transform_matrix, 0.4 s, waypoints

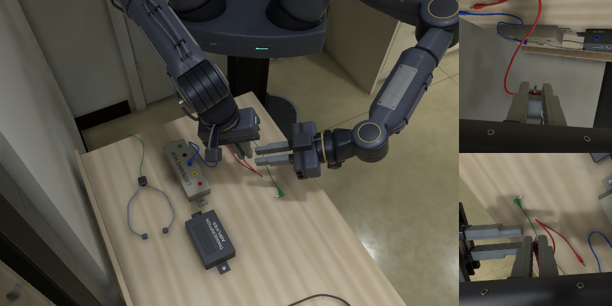R 589 57 941, -11 33 -94, 6 -94 -33, 7. L 583 93 924, 6 -94 -32, 99 10 -9, 16. Camera 1097 97 1667, -57 -8 -82, -14 99 0
right matrix: 0.993 0.059 -0.106 0.589 0.090 -0.941 0.325 0.057 -0.081 -0.332 -0.940 0.941; gripper: 0.007
left matrix: -0.118 0.991 0.061 0.583 0.316 0.096 -0.944 0.093 -0.942 -0.092 -0.324 0.924; gripper: 0.016

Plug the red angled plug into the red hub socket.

right matrix: 0.999 0.000 -0.038 0.602 0.006 -0.988 0.157 0.005 -0.038 -0.157 -0.987 0.911; gripper: 0.000
left matrix: -0.211 0.976 0.056 0.588 0.499 0.156 -0.853 0.108 -0.841 -0.152 -0.519 0.916; gripper: 0.020
